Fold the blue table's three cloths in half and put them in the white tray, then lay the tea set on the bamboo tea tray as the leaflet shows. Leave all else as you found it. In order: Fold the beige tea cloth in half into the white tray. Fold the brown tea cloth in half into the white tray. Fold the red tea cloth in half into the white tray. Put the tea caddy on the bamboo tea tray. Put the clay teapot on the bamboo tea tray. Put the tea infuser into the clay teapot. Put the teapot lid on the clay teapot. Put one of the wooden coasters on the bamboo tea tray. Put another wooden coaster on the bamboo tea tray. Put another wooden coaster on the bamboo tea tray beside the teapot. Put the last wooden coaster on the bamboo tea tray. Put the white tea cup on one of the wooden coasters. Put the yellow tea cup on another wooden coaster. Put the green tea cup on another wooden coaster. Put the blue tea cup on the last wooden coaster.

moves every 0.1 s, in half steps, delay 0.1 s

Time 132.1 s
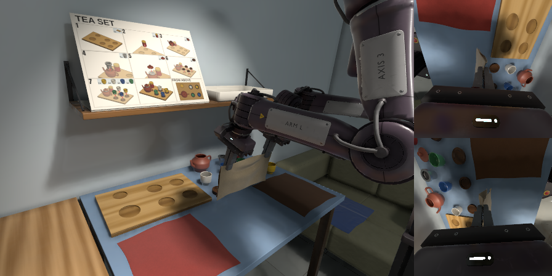C518 R560580448484596522559527424002e656531443 L521580418484596521441473576002e573528331

R506468531507500508500 L506470531507500508500
R509454548511500509500 L507454547511500509500
R508442559513500510500 L508442559515500511500
R510436564515500511500 L510434564517500512500
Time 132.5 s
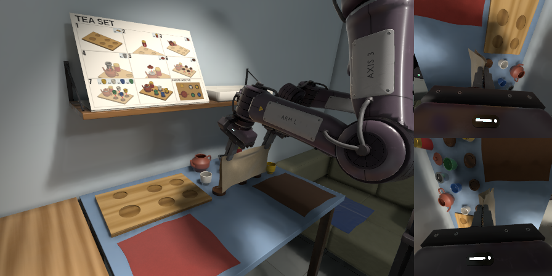C518 R560572457478594528557535426002e659530446 L522572426478594527443465574002e567528330

R512436560515500511500 L511434562517500512500
R511432558515500511500 L513432559515500511500
R513432554513500510500 L513430554513500510500
R514430552513500510500 L514430552513500510500
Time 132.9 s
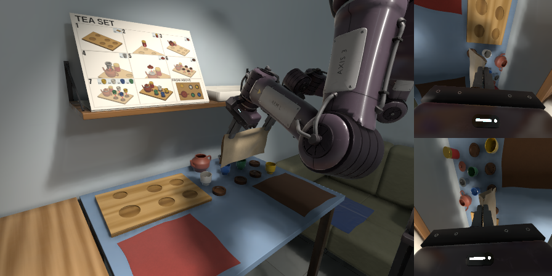C518 R563557470470588538554548430002e663529450 L524557440470588538446452569002e553528333

R516426551513500510500 L514428551513500510500
R516424547514500508500 L516426547511502509500
R517424545512500508500 L517424545512502508500
R517422545511500509500 L518422543512500508500
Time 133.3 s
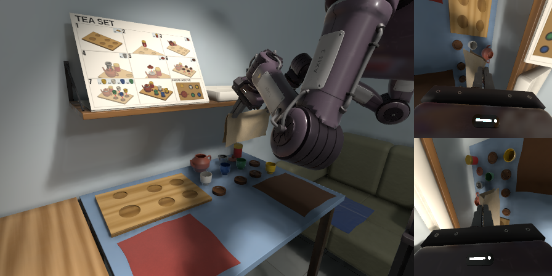C518 R566541482464582545550558436002e665530447 L527541451464582545450442565002e544529342

R517422541511500509500 L516420542511500509500
R516422542512502508500 L516420542511500509500
R515422544510502507500e446506473 L516422542510500507500
R512422545510500507500e435504475 L512424545510500507500
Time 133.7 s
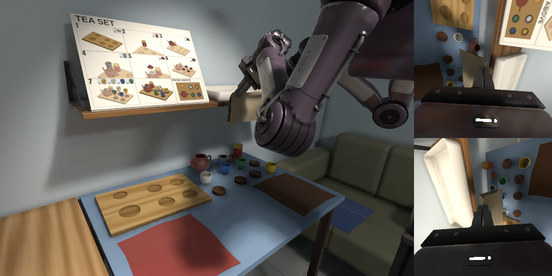C518 R569524492459575552546566440002e659532440 L530524461459575552454434559002e540529356

R511424544510500507500 L510424546510500507500
R510418546510502507500 L510420546508500506500
R510414551510502507500 L511416549508500506500
R508416554510500507500 L506416553509500509500
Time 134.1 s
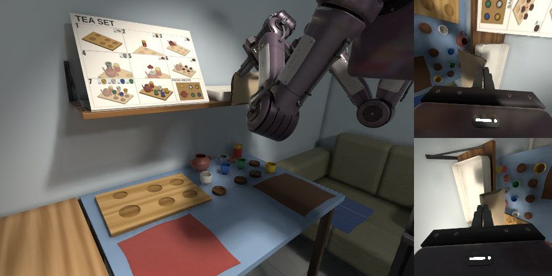C518 R571506502456570556542572445002e643532435 L532506472456570557457428555002e539526373

R504422554508500506500e442476535 L501422555509500509500
R493440554506500505500e462478549 L493442554
R482462553e475478555 L483464552504500502500
R469478558504502502500e485478561 L469478558
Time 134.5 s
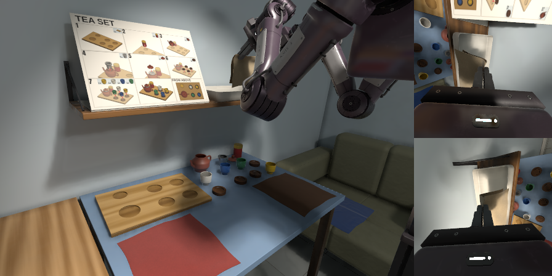C518 R570492515453565559540576448002e629527441 L532492485453565560460424551002e537519391

R458488564e493474567 L457488566
R451494570e497470569 L449494569
R445496572e501466571 L445496572
R447502568e506464569 L447502568
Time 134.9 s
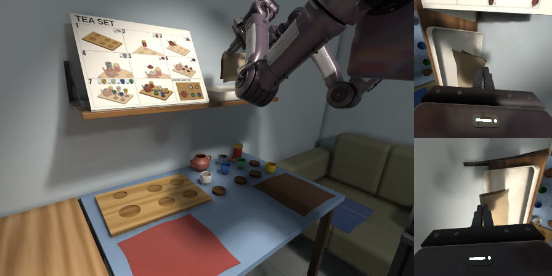C518 R560489531453565560540576449002e626521455 L521490501453565560460424551002e534512399

R449508564e509464561 L449508563
R452518562e515466555 L450518561
R455528556e516466551 L452526557
R464528545 L460528543
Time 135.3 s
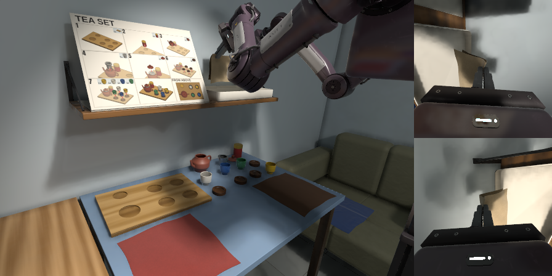C518 R549493546453565560539576449002e627513468 L510493516453565560460424551002e529503405

R475524530 L473524530
R488512512 L485512513
hold
R501498494
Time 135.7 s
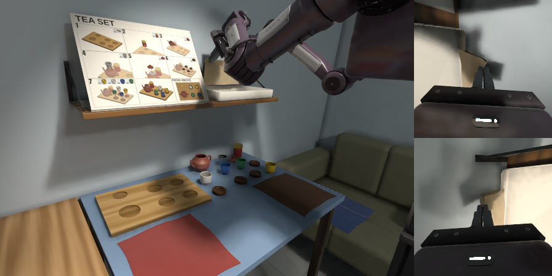C518 R544497553453564561539577449002e629509474 L505497523453564560461423551002e527498407

hold
hold
hold
R499498497
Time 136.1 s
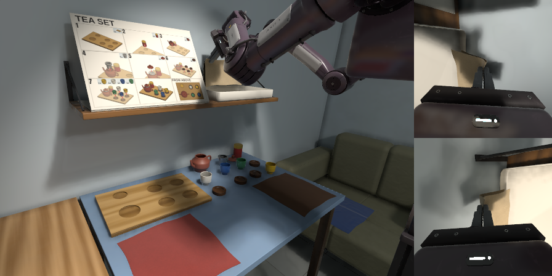C518 R544497552453564561539577449002e630509474 L505497522453564560461423551002e527498407

R498498495 L499500497
hold
hold
hold
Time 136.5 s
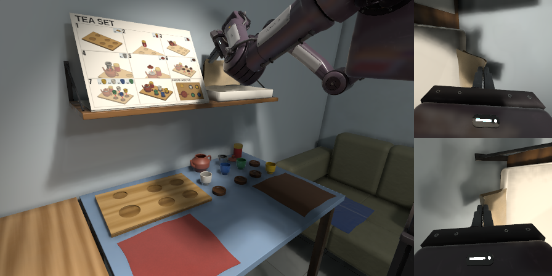C518 R543497552453564561539577449002e630509474 L504497522453564560461423551002e527498407

L502498496
hold
hold
hold
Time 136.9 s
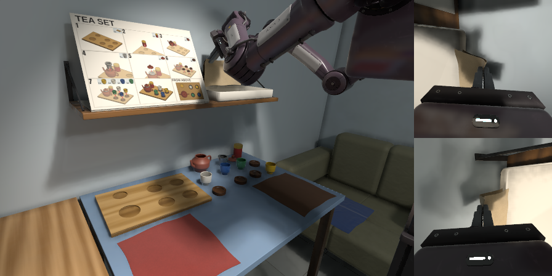C518 R543497552453564560539577449002e630509474 L505497522453564560461423551002e527498407

hold
hold
hold
hold
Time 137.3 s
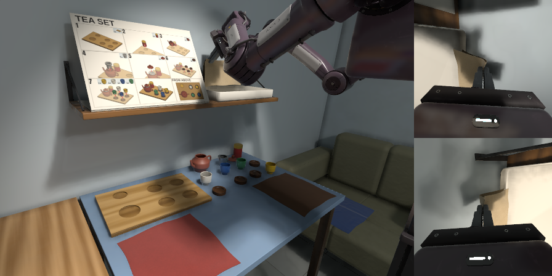C518 R543497552453564561539577449002e630509474 L505497522453564560461423551002e527498407

hold
hold
hold
R498504499 L500504500
